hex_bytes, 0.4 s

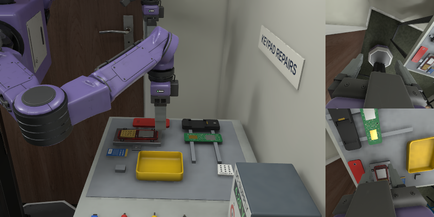R 2 419 773, 1 100 0, -1 0 -100, 48. L -40 286 1123, 0 100 0, 14 0 -99, 94. Camera 481, 1 44 90, 100 -2 0

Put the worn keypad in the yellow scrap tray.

4B77F48A48008007FF7CD8007FE8008008007FF000
